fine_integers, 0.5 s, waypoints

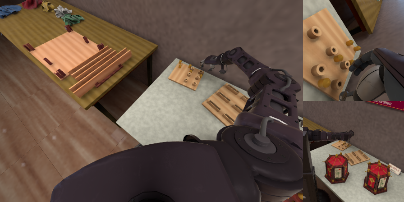R 551 -494 109, 19 -24 -95, 78 63 0, 40, tips 13 13 104, 20 66 105, 6 66 105, -8 34 55, -18 33 50. Base. Camera 114 -17 619, 46 -10 -88, -21 -98 0
55066,-49412,10850,12270,25768,-1968,4031,1267,1277,10433,1981,6565,10534,555,6572,10473,-798,3390,5529,-1793,3259,5016,0,0,0

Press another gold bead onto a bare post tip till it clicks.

55082,-49415,7517,12275,25766,-1963,4037,1275,1286,10435,1980,6608,10528,558,6567,10477,-804,3335,5582,-1779,3260,5027,-12,15,-3
